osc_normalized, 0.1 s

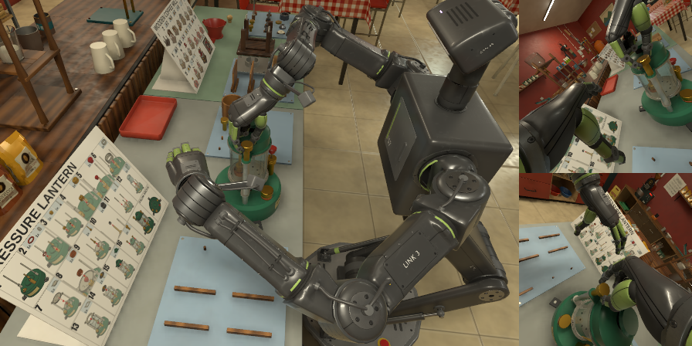R 469 77 270, 2 -1 -100, 90 43 2, 8, tips 5 30 124, 23 61 125, 6 45 69, -10 42 62, -22 41 56. L 564 188 244, 13 -35 -93, -36 85 -38, 96, tips 15 24 116, 21 -118 117, 4 -118 118, -12 -119 114, -28 -114 95. Base. Camera 411 702 808, 3 -71 -71, -99 -9 5

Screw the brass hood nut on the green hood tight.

[0.000, 0.000, 0.000, 0.000, 0.000, 0.000, 1.00, 0.006, 0.000, 0.000, -0.007, 0.001, 0.000, 0.000, 0.000, 0.000, 0.000, 0.000, 0.000, 0.000, 0.000, 0.000, 0.000, 0.000, 0.000, 0.000, 0.000, 0.000, -1.00, 0.000, 0.000, 0.000, 0.000, 0.000, 0.000, 0.000, 0.000, 0.000, 0.000, 0.000, 0.000, 0.000, 0.000, 0.000, 0.000, 0.000, 0.000]
